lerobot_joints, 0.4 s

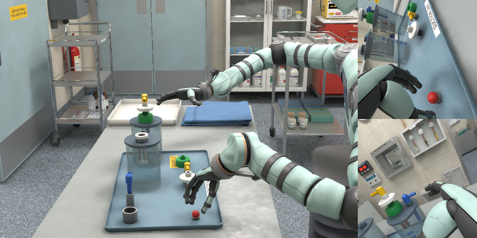R joints 82 58 -83 94 -35 -10 -148, 622 -49 181, 10 96 -24, 99 -11 0, 81, tips 13 -31 89, 18 110 90, 3 110 91. L joints 8 63 0 122 73 -74 3, 464 366 45, 29 31 -91, -74 67 0, 44, tips 13 -11 104, 18 -67 105, 3 -68 105. Torso joints 235. Base. Camera 222 1432 620, 25 -92 -30, -97 -25 -2
{"right_j1.pos": 82.5, "right_j2.pos": 58.5, "right_j3.pos": -83.5, "right_j4.pos": 94.2, "right_j5.pos": -34.8, "right_j6.pos": -10.0, "right_j7.pos": -148.4, "right_grip.pos": 100, "right_thumb_x.pos": 12.6, "right_thumb_y.pos": -31.0, "right_thumb_z.pos": 89.1, "right_index_x.pos": 17.9, "right_index_y.pos": 110.2, "right_index_z.pos": 89.7, "right_middle_x.pos": 3.3, "right_middle_y.pos": 110.4, "right_middle_z.pos": 91.0, "left_j1.pos": 8.3, "left_j2.pos": 62.7, "left_j3.pos": 0.4, "left_j4.pos": 121.9, "left_j5.pos": 72.9, "left_j6.pos": -74.1, "left_j7.pos": 2.9, "left_grip.pos": 54, "left_thumb_x.pos": 12.8, "left_thumb_y.pos": -11.2, "left_thumb_z.pos": 104.3, "left_index_x.pos": 18.1, "left_index_y.pos": -67.1, "left_index_z.pos": 105.2, "left_middle_x.pos": 3.2, "left_middle_y.pos": -67.9, "left_middle_z.pos": 105.3, "t1.pos": 234.9, "forward.pos": 0.0, "left.pos": 0.0, "turn_left.pos": 0.0}

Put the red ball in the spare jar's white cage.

{"right_j1.pos": 82.5, "right_j2.pos": 58.5, "right_j3.pos": -83.5, "right_j4.pos": 94.2, "right_j5.pos": -34.8, "right_j6.pos": -10.0, "right_j7.pos": -148.4, "right_grip.pos": 100, "right_thumb_x.pos": 12.7, "right_thumb_y.pos": -31.2, "right_thumb_z.pos": 88.9, "right_index_x.pos": 17.9, "right_index_y.pos": 110.2, "right_index_z.pos": 89.6, "right_middle_x.pos": 3.3, "right_middle_y.pos": 110.4, "right_middle_z.pos": 91.0, "left_j1.pos": 7.8, "left_j2.pos": 60.2, "left_j3.pos": -1.6, "left_j4.pos": 120.2, "left_j5.pos": 69.3, "left_j6.pos": -71.8, "left_j7.pos": 0.8, "left_grip.pos": 21, "left_thumb_x.pos": 12.9, "left_thumb_y.pos": -24.7, "left_thumb_z.pos": 104.4, "left_index_x.pos": 18.0, "left_index_y.pos": -52.4, "left_index_z.pos": 105.3, "left_middle_x.pos": 3.2, "left_middle_y.pos": -52.9, "left_middle_z.pos": 105.4, "t1.pos": 234.9, "forward.pos": 0.0, "left.pos": -0.1, "turn_left.pos": 0.0}
